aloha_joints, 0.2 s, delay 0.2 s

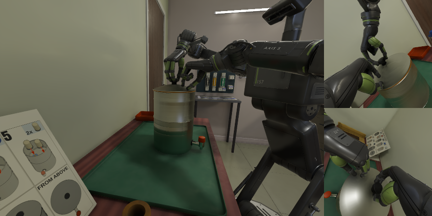R joints 118 46 -103 105 91 -60 34, 513 -133 339, 1 0 -100, 88 47 1, 29, tips 11 25 124, 24 66 124, 7 71 125, -10 41 57, -22 41 51. L joints 84 33 -78 115 46 -44 47, 491 -62 313, 32 -39 -86, -56 66 -51, 4, tips 15 -33 124, 16 -60 125, 6 -44 75, -10 -40 66, -22 -39 60. Torso joints 470. Base. Camera 766 503 359, -28 -93 -23, -96 28 1
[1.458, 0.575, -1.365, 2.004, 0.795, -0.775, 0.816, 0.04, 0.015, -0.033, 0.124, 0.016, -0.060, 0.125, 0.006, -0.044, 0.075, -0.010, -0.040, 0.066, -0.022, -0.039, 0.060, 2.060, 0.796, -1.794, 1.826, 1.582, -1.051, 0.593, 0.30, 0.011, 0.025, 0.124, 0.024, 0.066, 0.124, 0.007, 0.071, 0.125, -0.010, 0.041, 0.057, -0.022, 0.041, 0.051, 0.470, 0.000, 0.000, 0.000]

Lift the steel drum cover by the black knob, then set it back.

[1.452, 0.573, -1.368, 2.002, 0.789, -0.773, 0.818, 0.11, 0.017, -0.026, 0.125, 0.015, -0.061, 0.125, 0.006, -0.044, 0.074, -0.010, -0.040, 0.066, -0.021, -0.039, 0.060, 2.079, 0.776, -1.817, 1.846, 1.516, -1.087, 0.749, 0.13, 0.024, 0.053, 0.114, 0.022, 0.056, 0.121, 0.006, 0.054, 0.119, -0.010, 0.043, 0.056, -0.021, 0.041, 0.052, 0.470, 0.000, 0.000, 0.000]
